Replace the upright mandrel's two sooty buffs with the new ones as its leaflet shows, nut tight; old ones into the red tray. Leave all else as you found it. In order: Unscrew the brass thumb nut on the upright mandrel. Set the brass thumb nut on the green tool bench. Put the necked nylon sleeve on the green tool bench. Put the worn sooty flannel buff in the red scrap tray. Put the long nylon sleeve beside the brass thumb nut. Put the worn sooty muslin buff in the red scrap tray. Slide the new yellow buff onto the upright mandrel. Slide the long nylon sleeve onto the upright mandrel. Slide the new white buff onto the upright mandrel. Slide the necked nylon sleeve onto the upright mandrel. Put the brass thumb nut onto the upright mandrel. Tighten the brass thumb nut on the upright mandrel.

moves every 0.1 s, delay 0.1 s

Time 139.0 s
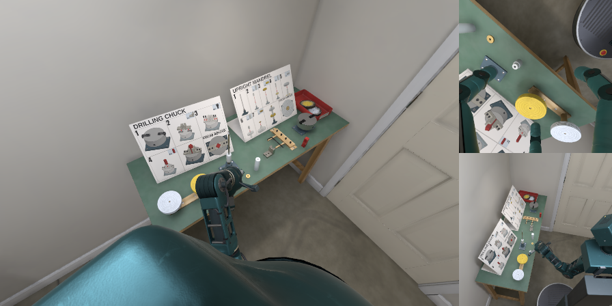C552 R498667336494597523428512432128t500428652i562536653m438536652e504647256 E546552

R491502503500498500500
R482505507500495500500
R472507512500492500500
R465509515500491500500
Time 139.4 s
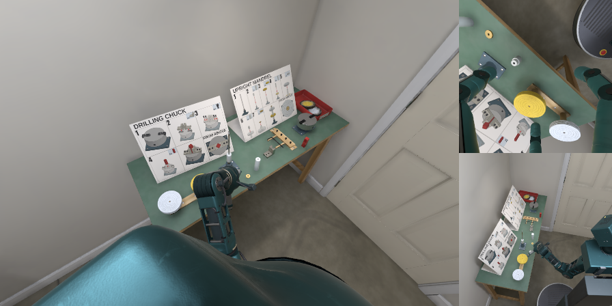C552 R493668338493597523431512429128t500428652i562536653m438536652e503647259 E546552

R462509516500491500500
R464509515501492500500
R471507512501493500500
R480505508500495500500
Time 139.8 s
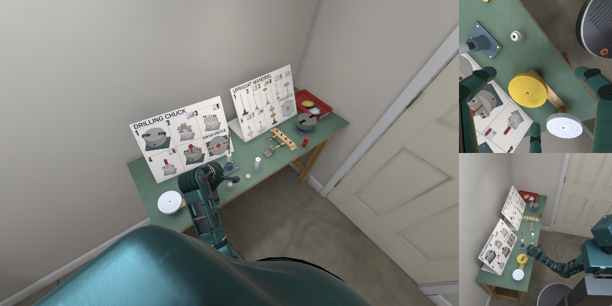C552 R478672344491597522440513421128t500428652i562536653m438536652e498645264 E546552

R490502504
hold
hold
hold
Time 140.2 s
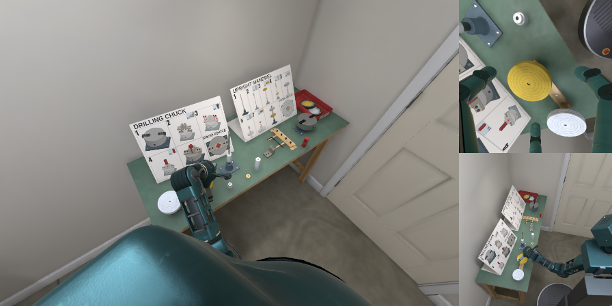C552 R474673346490597522443512419128t500428652i562536653m438536652e497644265 E546552

R501512499500500501500
R501523498
R501529498
R501527499
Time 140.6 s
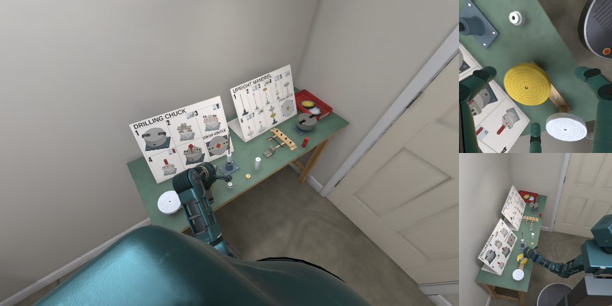C552 R474677346489597521443512419128t500428652i562536653m438536652e498645263 E546552

R501523499
R500517500
R500509500
hold
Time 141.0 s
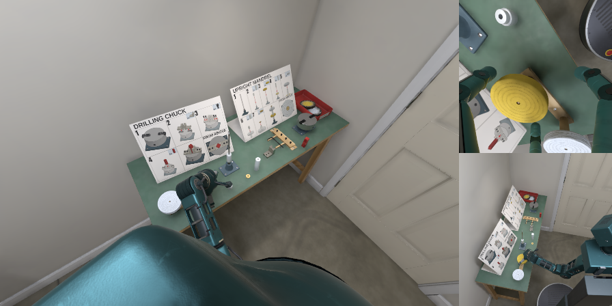C552 R474687345489597522443512419128t500428652i562536653m438536652e499646261 E546552

R500500500
Rt500505500i498499500m503498500
Rt500510500i493496500m508496500
Rt500512500i490494500m510494500
Rt500501501i497498501m503498501
